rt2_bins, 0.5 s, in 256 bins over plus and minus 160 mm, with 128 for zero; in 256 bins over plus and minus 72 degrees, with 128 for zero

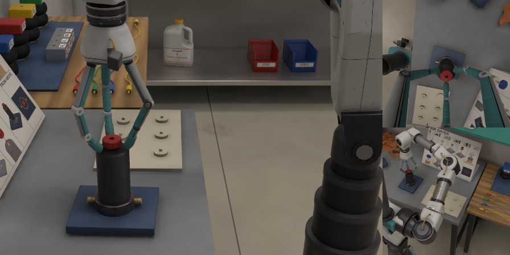R 459 235 151, 0 0 -100, 99 -17 0, 42, tips 0 -28 200, 23 14 200, -24 14 200. Base. Camera 250 1069 606, 8 -89 -45, -99 -10 2

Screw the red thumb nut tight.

0 128 129 128 128 128 211 209 128 130 127 126 127 127 130 127 127 128 128 128
